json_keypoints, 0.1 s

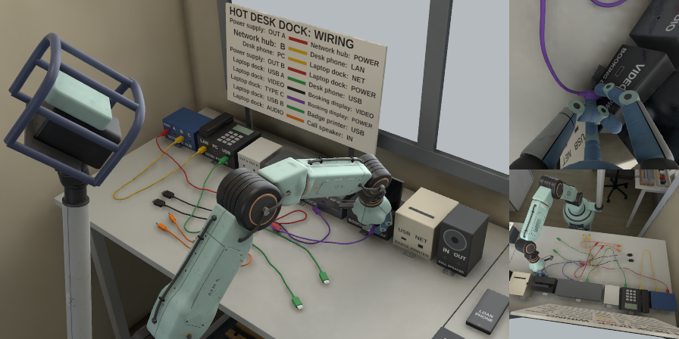R 639 -82 42, 33 15 -93, 94 4 34, 19, tips 0 28 102, 11 3 147, -13 1 148. Base. Camera -501 -759 1179, 59 56 -58, 65 -76 -7
{"arm": {"points": [599.6, -99.9, 154.2, 620.4, -83.0, 35.6, 657.3, -81.4, 48.8], "thumb": [0.0, 28.3, 102.3], "index": [10.6, 3.0, 146.9], "middle": [-13.4, 1.4, 148.3]}, "base": [0.0, 0.0, 0.000]}

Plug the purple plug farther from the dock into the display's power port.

{"arm": {"points": [604.3, -102.9, 154.1, 619.0, -86.5, 33.2, 668.4, -84.4, 50.9], "thumb": [0.0, 28.4, 101.7], "index": [-4.4, 5.0, 140.9], "middle": [-20.4, 30.4, 152.3]}, "base": [0.1, 0.0, 0.000]}
